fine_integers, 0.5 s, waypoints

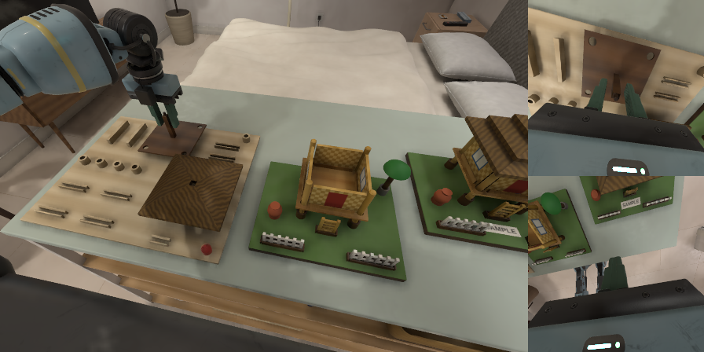R 421 -351 280, 0 -1 -100, -1 -100 1, 0. L 624 359 84, 1 0 -100, -1 -100 0, 32. Base. Head 12 51. Camera 197 15 461, 61 13 -78, 20 -98 0
42145,-35087,27964,31347,-173,-29,0,62423,35920,8429,31403,-116,100,3199,0,0,0,2007,8924

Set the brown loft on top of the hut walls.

42156,-35026,27839,31413,-15,23,7,62423,35920,8029,31418,30,111,290,-14,49,-2,2002,8923
